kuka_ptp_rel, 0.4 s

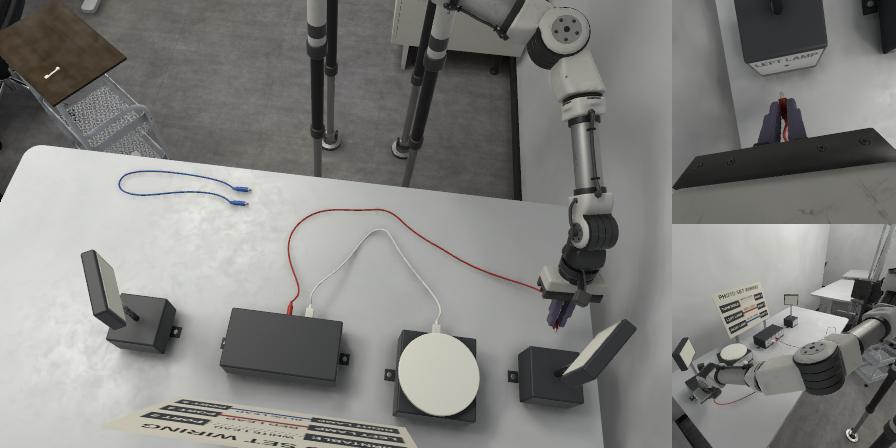R joints -75 85 114 64 -103 -38 12, 788 441 66, 47 2 -88, 5 -100 0, 10. Torso joints 688. Base. Camera 1147 14 1089, -45 -5 -89, -13 99 1

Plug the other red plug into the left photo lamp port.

PTP_REL {A1 1.41, A2 -1.61, A3 -1.53, A4 -3.19, A5 -1.12, A6 -1.21, A7 4.24}
GRIP(0.0)
